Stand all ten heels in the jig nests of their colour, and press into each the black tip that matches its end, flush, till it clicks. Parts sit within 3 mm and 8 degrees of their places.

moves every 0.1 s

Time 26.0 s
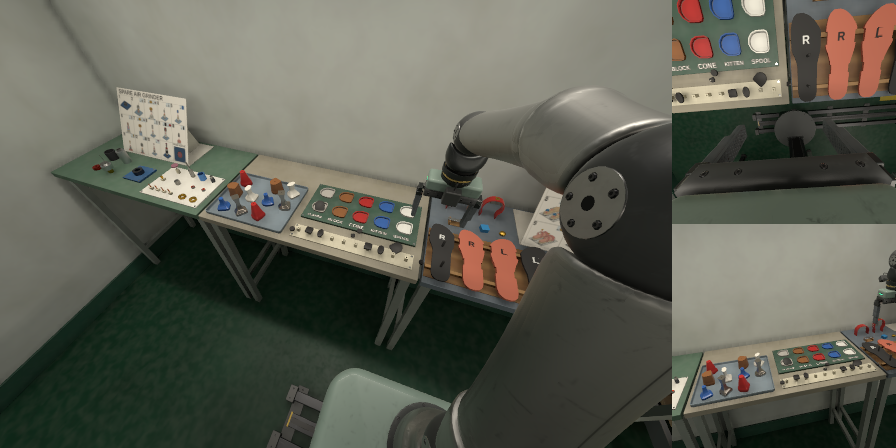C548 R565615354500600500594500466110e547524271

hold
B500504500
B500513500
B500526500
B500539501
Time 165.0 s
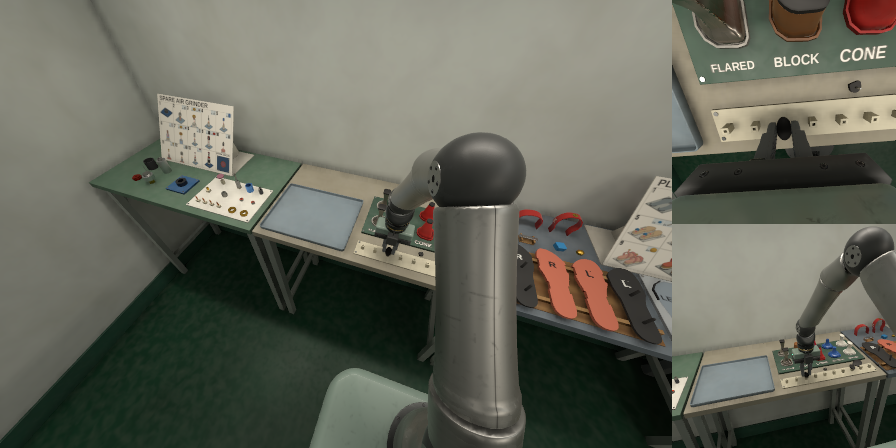C548 R545669367500600500594500465020e540544306

R500488500
R503488500
R516488502
R531488504
R545487505
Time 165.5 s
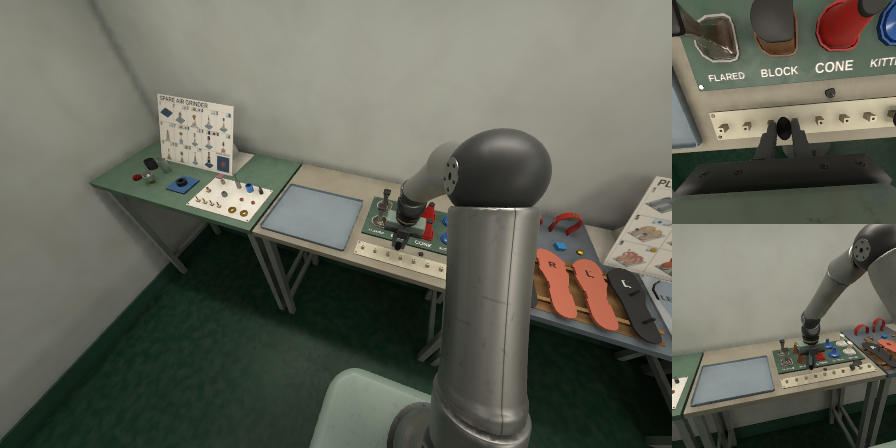C548 R555662368500600500594500465020e544542303

R554484506
R558483507
R559483507
R559483506
R559482506
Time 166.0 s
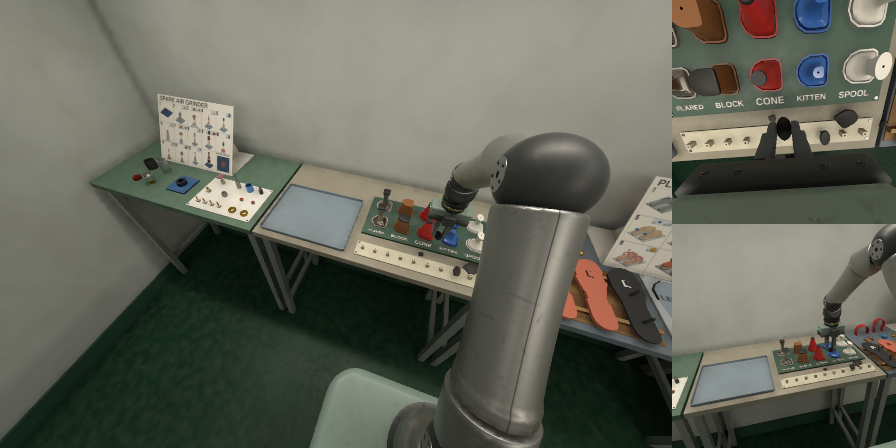C548 R587653371500600500594500465020e558542302

R559483507
R558484507
R557486507
R554488507
R543495505
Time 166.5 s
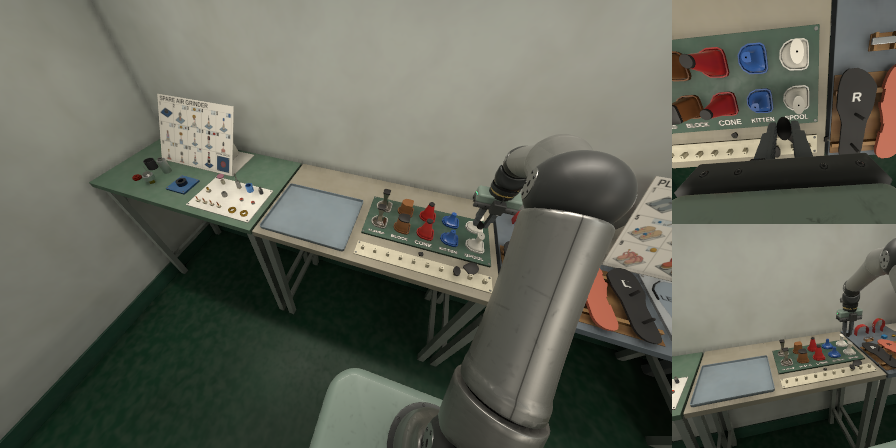C548 R618645375500600500594500465020e573549304

R529500503
R514501502
hold
R500501500
hold
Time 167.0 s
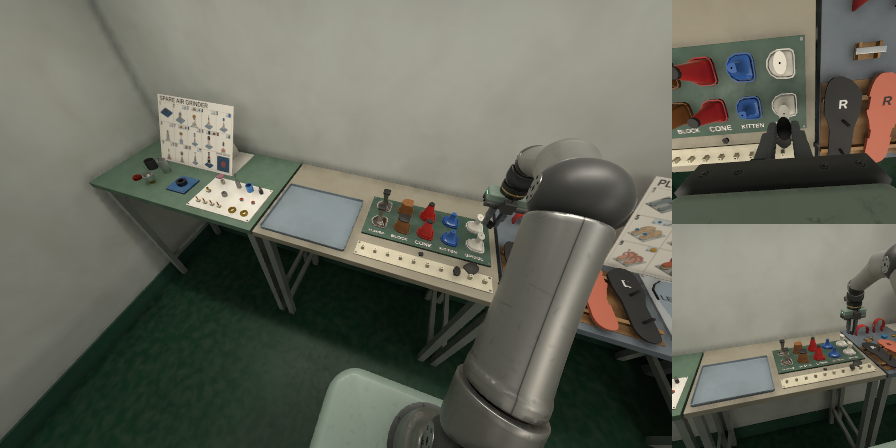C548 R624645375500600500594500465020e577553305

hold
hold
R499509500
R500519500
R500522501
R500520501
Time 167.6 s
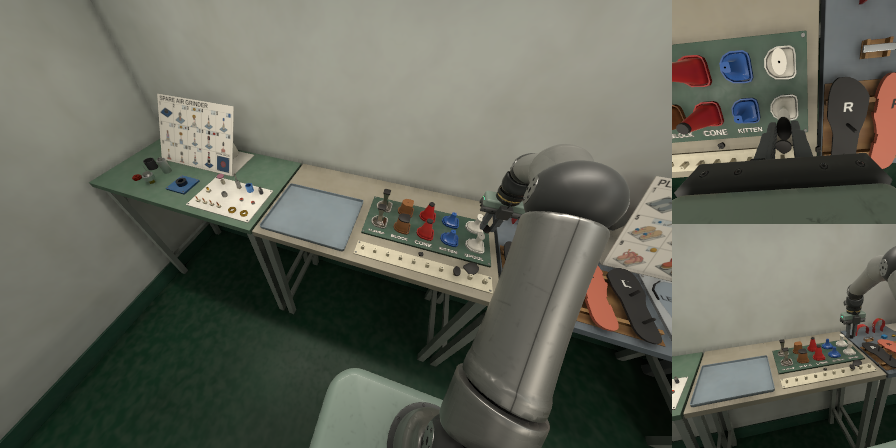C548 R623652375500600500594500465020e578555307

R499515500
R500510500
R500506500
R500506500
R500505500
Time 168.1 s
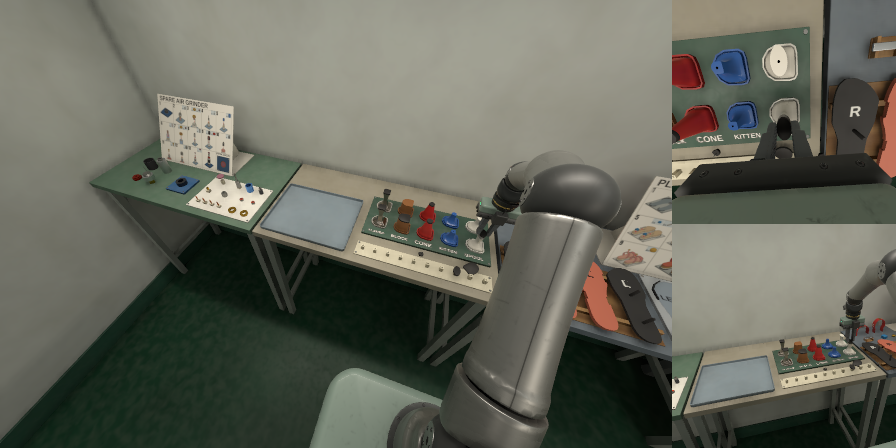C548 R624657375500600500594500465020e579557309

hold
hold
R500507499
R500510499
R499512499
R499513500
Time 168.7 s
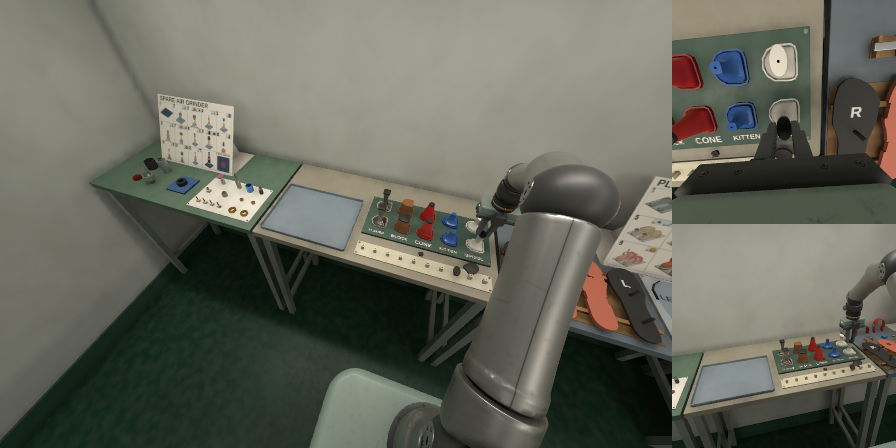C548 R624658376500600500594500465020e579557309

R499516500
R499518500
hold
R499515500
R499507499
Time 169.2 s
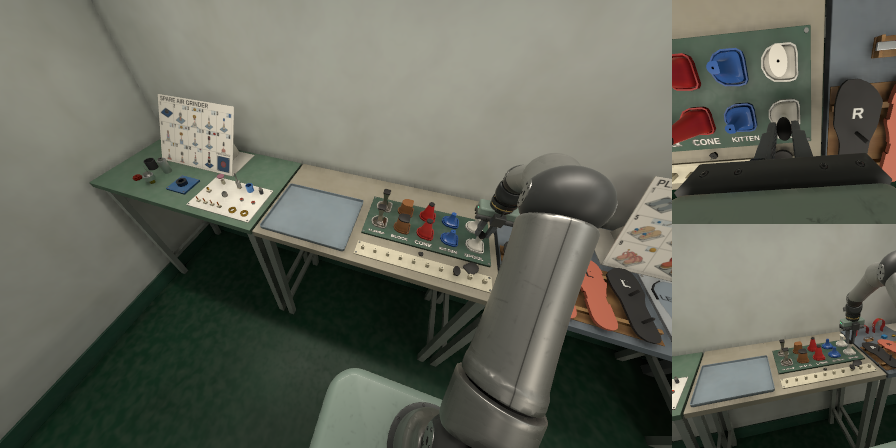C548 R624659376500600500594500465020e579558310

R499502499
R499501499
hold
hold
R499501500499500500512
hold
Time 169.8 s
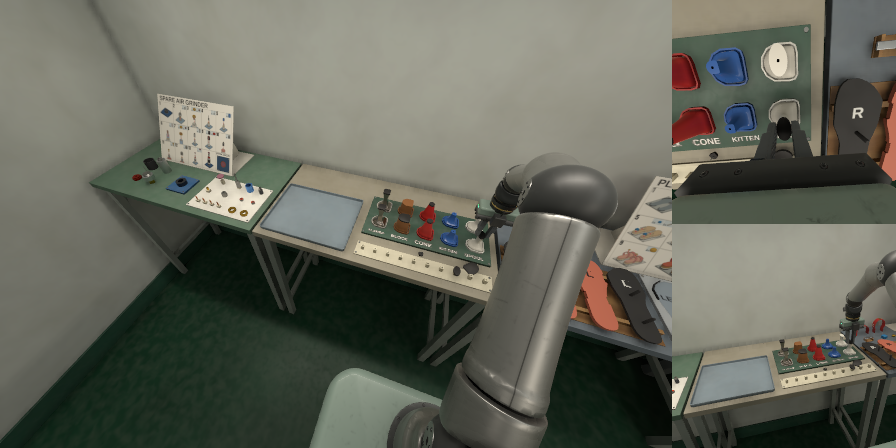C548 R623659375501600499594499465032e579558309

hold
hold
hold
hold
R498490497
R493483492500500500504
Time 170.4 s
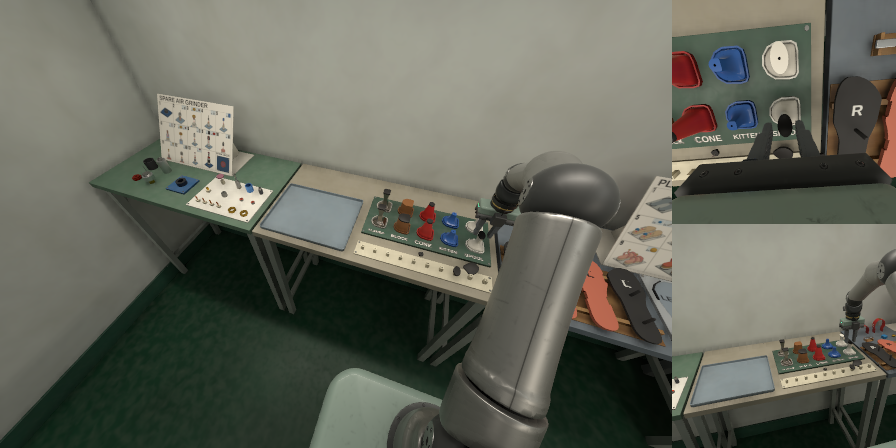C548 R622657374500600499594499465032e578557308

R482487480
R472497469
R466503464
R465507463
R467510464500500501500
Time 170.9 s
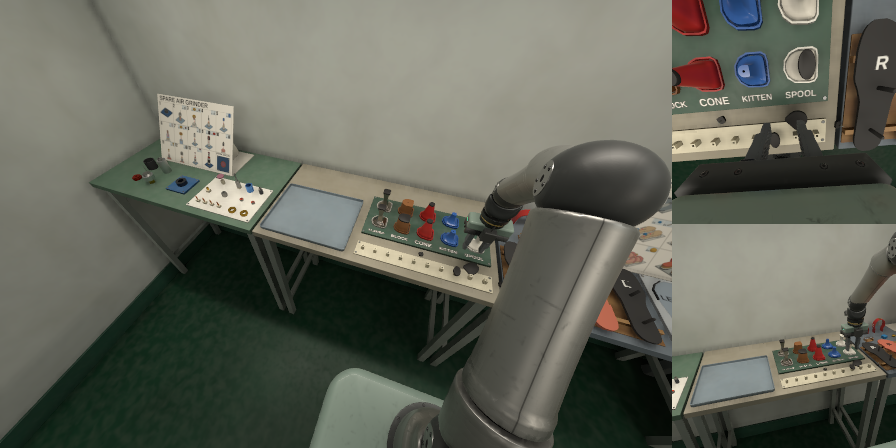C548 R606657357500600500594499465036e569543298

R471511468
R478511476
R486510485
R494506492
R498502498
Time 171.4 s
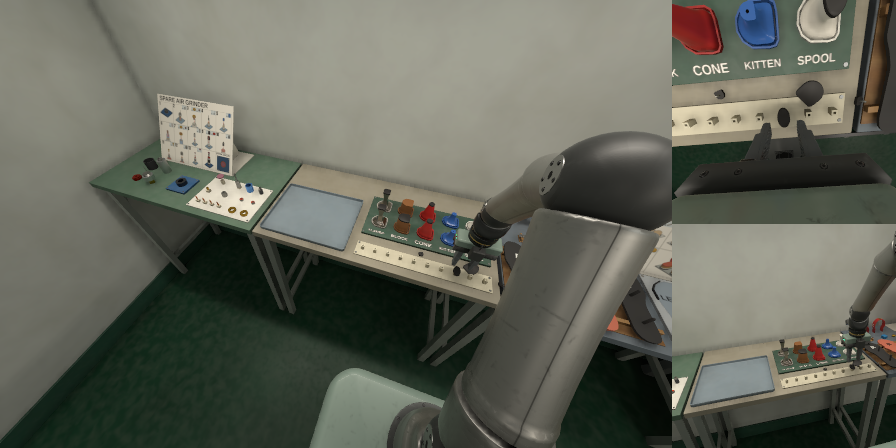C548 R597661347500600500594500465036e565538293

hold
hold
R501507500
R501515500
R500516501
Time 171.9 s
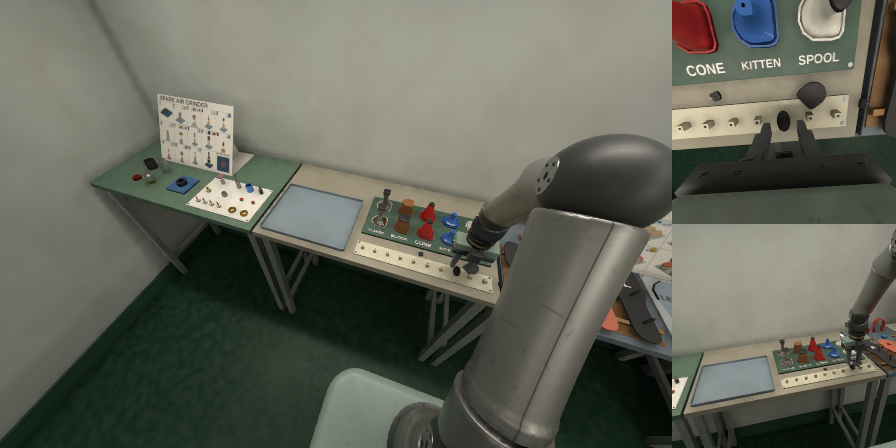C548 R597666348500600499594500465036e566539295

R500513500
R500512500
R500511500
hold
R500501500501499499464
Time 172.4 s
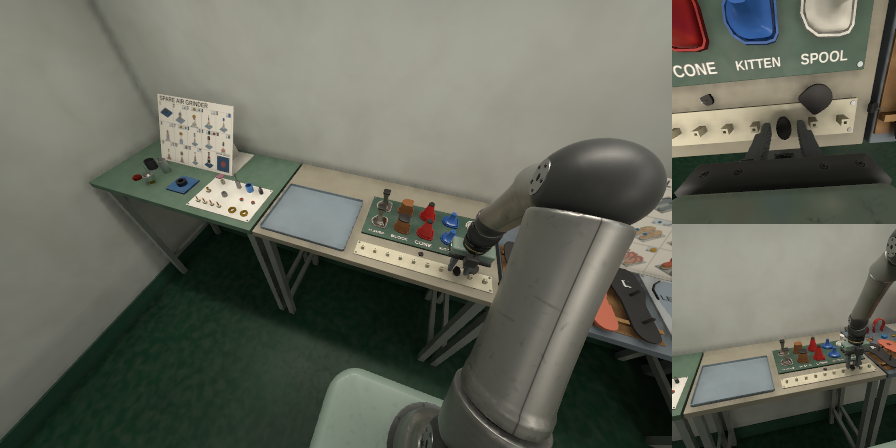C548 R597670348500600500594500465031e568542298

R500500500
R500500500500500500500
hold
hold
hold
R500495500
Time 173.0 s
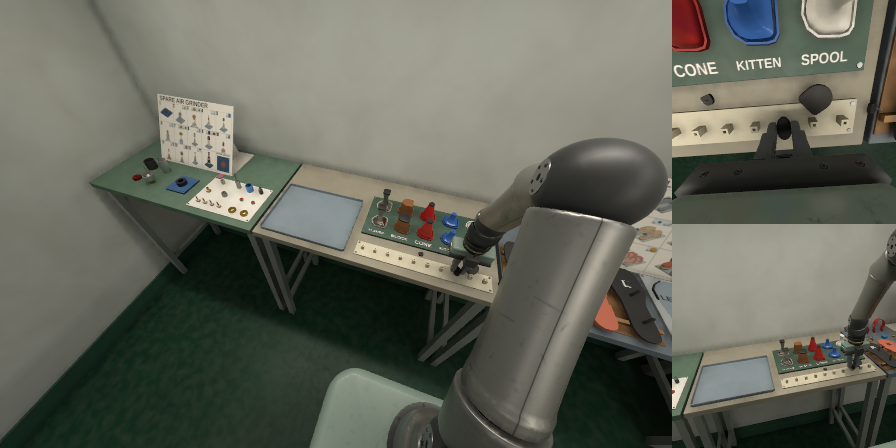C548 R597670348500600500594500465020e568542298

R500490499
R500488499
R501488502
R508488512
R516487523
